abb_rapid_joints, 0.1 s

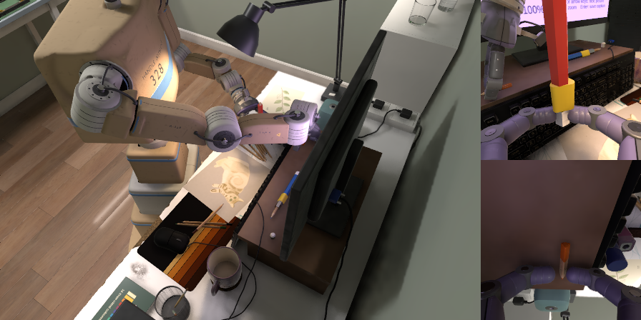R joints 61 -7 -14 28 -55 -55 -82, 559 -40 141, 21 40 -89, -88 48 0, 11, tips 0 -14 130, 0 13 131. L joints 4 5 -23 96 -39 -16 97, 400 -39 165, 49 -84 -25, -87 -50 -4, 9, tips 0 14 130, 0 -11 131. Torso joints 555. Base. Camera 373 -811 1020, -4 61 -79, 100 3 -3
T_ROB_R: MoveAbsJ [60.6,-7.0,-14.4,28.3,-55.0,-55.0,-82.3], vmax, fine, tool0;
T_ROB_R: g_MoveTo 10.8;
T_ROB_R: Set_thumb [0.0,-14.1,130.0];
T_ROB_R: Set_index [0.0,13.3,130.6];
T_ROB_L: MoveAbsJ [3.6,5.3,-22.7,95.7,-39.1,-15.5,96.6], vmax, fine, tool0;
T_ROB_L: g_MoveTo 8.8;
T_ROB_L: Set_thumb [0.0,14.2,130.1];
T_ROB_L: Set_index [0.0,-11.2,130.8];
Set_torso [554.7];
Set_base [0.0,0.0,0.0];

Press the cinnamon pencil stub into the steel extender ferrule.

T_ROB_R: MoveAbsJ [60.5,-7.0,-14.4,28.3,-55.0,-55.0,-82.3], vmax, fine, tool0;
T_ROB_R: g_MoveTo 3.7;
T_ROB_R: Set_thumb [0.0,-11.0,130.0];
T_ROB_R: Set_index [0.0,8.3,130.6];
T_ROB_L: g_MoveTo 0.0;
T_ROB_L: Set_thumb [0.0,-7.3,114.8];
T_ROB_L: Set_index [0.0,22.5,96.0];
Set_base [0.0,0.1,0.0];
